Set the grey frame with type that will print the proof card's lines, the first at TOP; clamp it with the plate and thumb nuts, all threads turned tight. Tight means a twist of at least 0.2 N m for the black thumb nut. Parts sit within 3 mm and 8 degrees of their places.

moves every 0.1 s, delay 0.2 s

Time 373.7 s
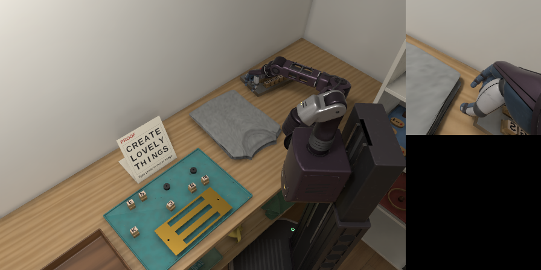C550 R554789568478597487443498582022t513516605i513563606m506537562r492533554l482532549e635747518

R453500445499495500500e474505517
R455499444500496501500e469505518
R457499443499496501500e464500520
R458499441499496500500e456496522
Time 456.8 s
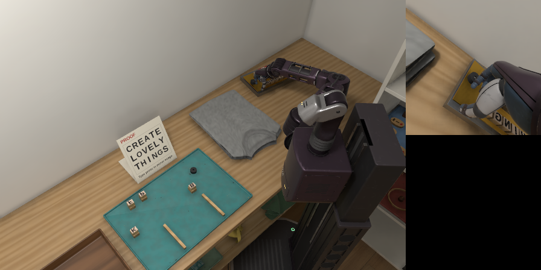C550 R570797582500600501449499586023t513513604i512561605m505537562r491534555l482533550e634744520

R492500513
R499500516i499507500
R506500515i499507500
Ri498508501
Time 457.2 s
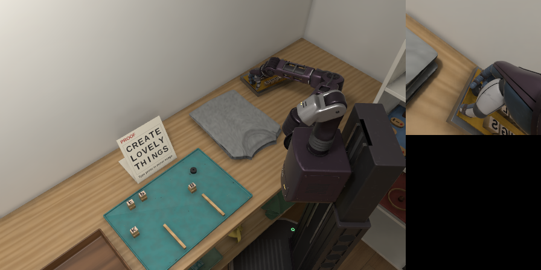C550 R564797584500600500449500586022t513513604i514560605m505537562r491534555l482533550e629745523

R506500504
R502499500i498500500
hold
Ri499498500
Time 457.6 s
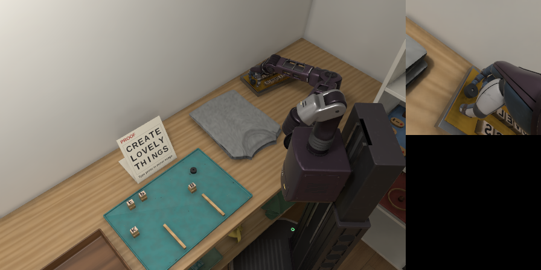C550 R565798589500600500449500586027t513514604i513569606m505537562r491534555l482533550e628744524

R502500499i500497500
R509500500i500497500
R514499498i500496500
R515499493
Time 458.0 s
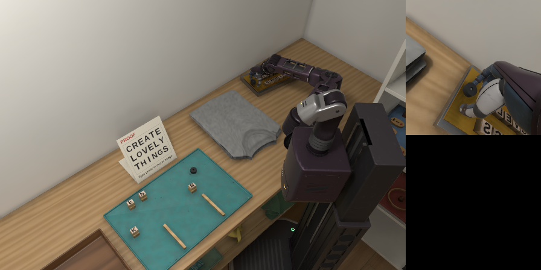C550 R566798589500600500449499586027t513513604i512568605m505537562r491534555l482533550e628744524

R510499487i500494500
R503500483i501495500
R495500483i502494499
R488500485
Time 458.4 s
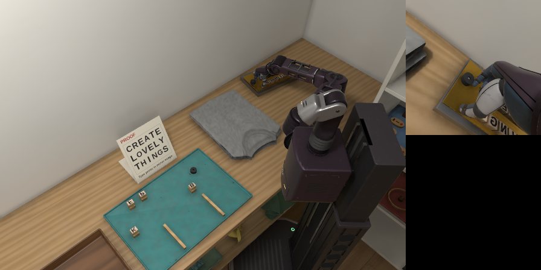C550 R571797586500600501449499586026t513513604i511567605m505537562r491534555l482533550e632744521

R482499491
R480500498
R485500502i500503501
R492500502i500505501
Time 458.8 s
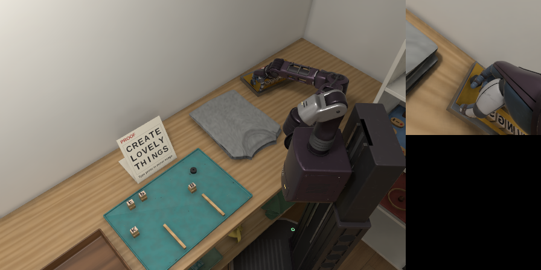C550 R567797582500600501449499586022t513513604i513560604m505537562r491534555l482533550e633744520

Ri500505501
Ri499505501
hold
R499500500i499505500
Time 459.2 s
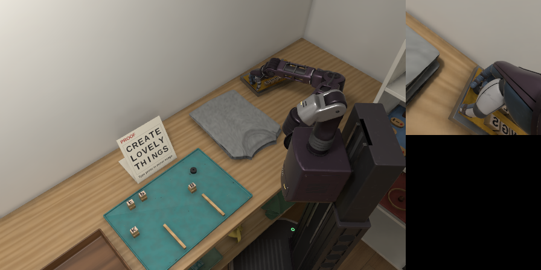C550 R564797582500600500449500586023t513514604i514562605m505537562r491534555l482533550e630744522

R499500502i499505500
R498500504
R498500506i499506500
R498500507i498506500e495504503
R499500507i498506500
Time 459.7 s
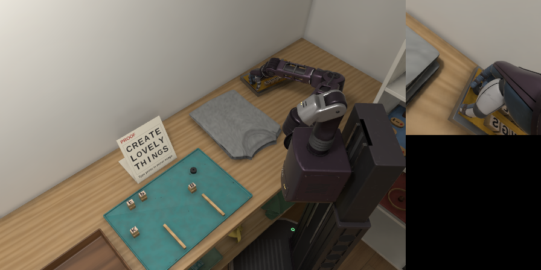C550 R564797583500600500449499586023t513514604i513563605m505537562r491534555l482533550e630744523

R501500507
R503500506i498505500
R504500506
R505500505i498501499
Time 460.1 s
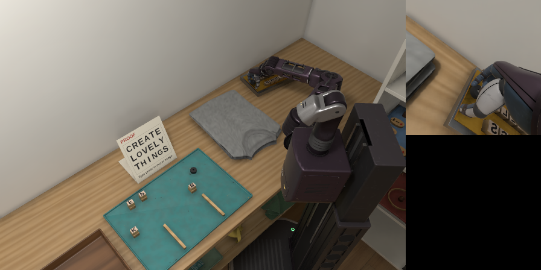C550 R563798586500600500449500586026t513514604i513567606m505537562r491534555l482533550e628745524

R505500504i499499499
R505499503i500497500
R505499502i500496500
R506499501i501495500
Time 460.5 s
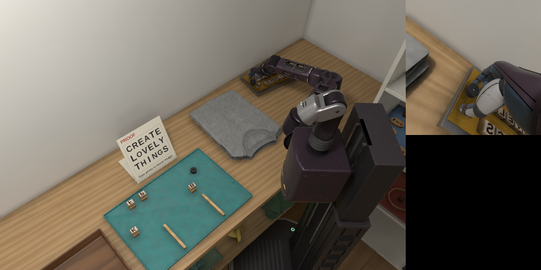C550 R565798588500600500449500586027t513513604i511570605m505537562r491534555l482533550e628744524

R506500500
R507500499i501494500
R506500497i501494500
R505499496i501494500
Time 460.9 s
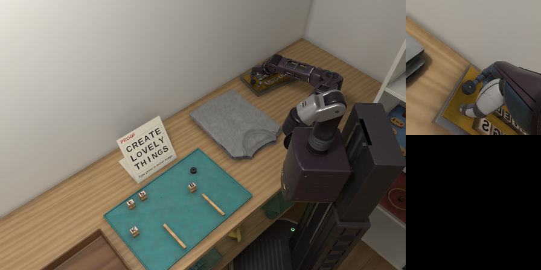C550 R567798589500600500449499586027t513513604i512569605m505537562r491534555l482533550e629744523

R505499495500500499500i501493500
R504499494
R503500492i501491500
R502500492
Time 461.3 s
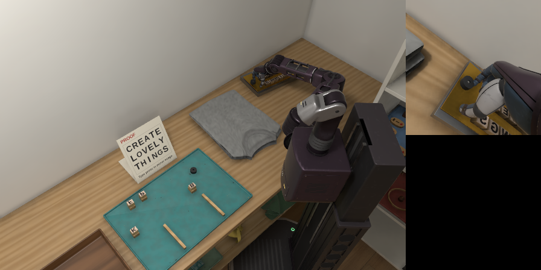C550 R570798588500600500449500586027t513513604i512569605m505537562r491534555l482533550e631744522

R502500491i502489499
R502499491i502488499
R498499499500500500500i503488499
Ri501497500
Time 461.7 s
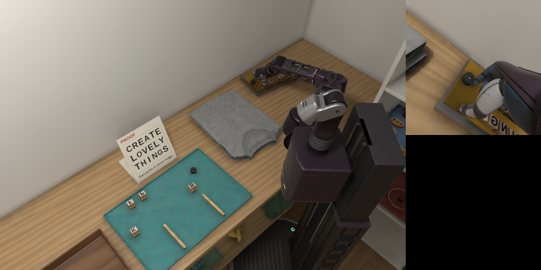C550 R571798586500600501449500586027t513513604i511569606m505537562r491534555l482533550e633744521

Ri500503500
Ri499507501
Ri499509501
Ri499509501
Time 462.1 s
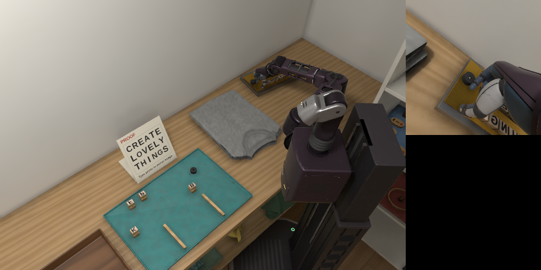C550 R571798586500600501449500586020t513513604i514556604m505537562r491534555l482533550e632744521

Ri499509501
R501500500i499509501
R504501502i500509500
R498501508i500508500
R488500514i500503500
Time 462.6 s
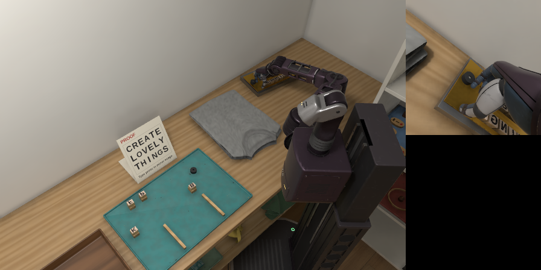C550 R572798586500600501449500586024t513514604i512563605m505537562r491534555l482533550e632744521

R478499512t500501500
R473499506500499500500t500506500i501493500m500500499r500500499
R480499501501491500500t499500500i501497500m500500501r501500500
R490500499501482500500i500499500r500500501
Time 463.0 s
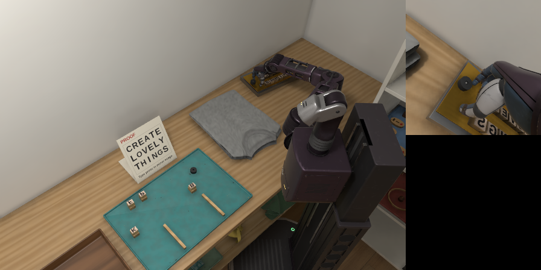C550 R570798590500600500449500586027t513513604i512570606m505537562r491534555l482533550e628743524

R498500499500476500500t500497500i500499500m500500501r500500501e497506501
R499499499500475500500
R499499499500482500500
Ri500498500
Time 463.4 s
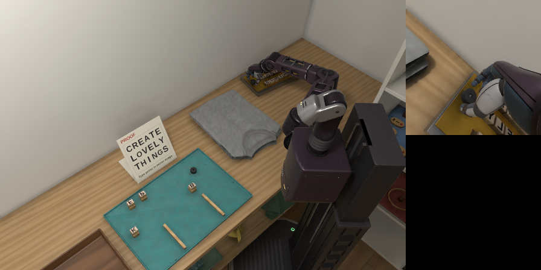C550 R564798591500600501434500575025t512514604i512567606m505537563r492534556l482533550e625744526

R499500498500498500500i500499500
hold
hold
R500500499t500505500i500494500
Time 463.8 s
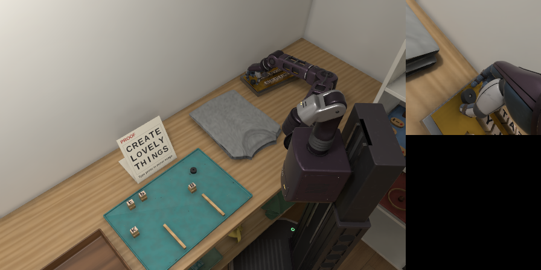C550 R563798591500600501423500563024t513514604i513564606m505537563r492534556l482533550e624745526

hold
Rt500505500i500494500
R500500499t500504500i500494500
Rt500504500i500494500
Rt500504500i500493500
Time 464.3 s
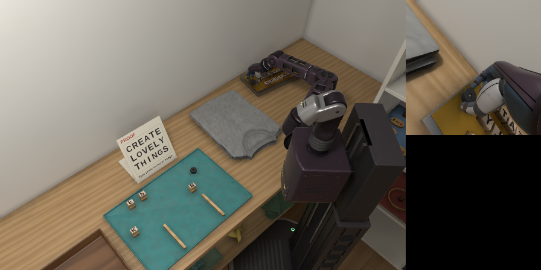C550 R563798591500600501423499563018t513518605i513560606m505537563r492534556l482533550e624745526

Rt500499500i501493500
Ri501492500
R499501499500506500500t501513496i502486495m500500499r500500499
R500501499500514499500t502529490i505472487m500500497r500500497l500500498
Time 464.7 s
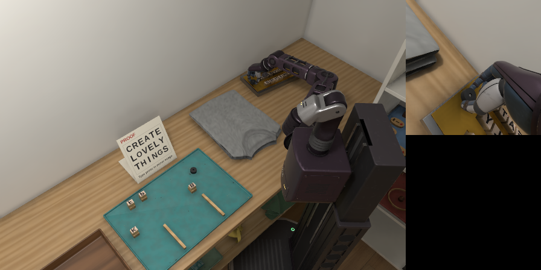C550 R564798591500600501423499563014t513520605i513555606m505537563r492534556l482533550e625745526

R500501498500519499500t505541480i508463475
R500500498500521499500m500500497
R500500499500521500500t508540480i508463476m500500497r500500498l501500498
R501500499500522500500r500500498
